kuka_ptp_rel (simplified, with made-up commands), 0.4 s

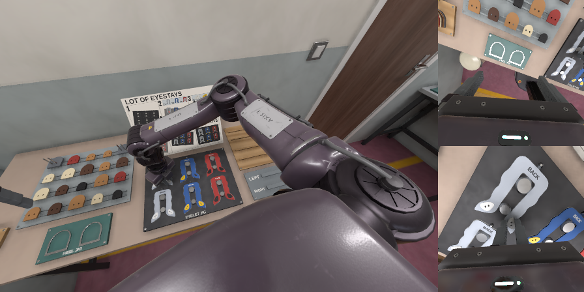R joints 88 5 -112 79 -68 1 -43, 469 16 19, 0 0 -100, 47 -88 0, 15. L joints -22 131 22 108 -71 34 129, 445 362 273, 0 0 -100, 0 -100 0, 110. Torso joints 799. Base. Head -31 53. Camera 119 -36 634, 51 -32 -80, -52 -85 0

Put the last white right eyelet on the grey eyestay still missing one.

R: PTP_REL {A1 0.03, A2 -0.01, A3 0.06, A4 -0.06, A5 -0.18, A6 0.02, A7 0.29}
R: GRIP(30.0)
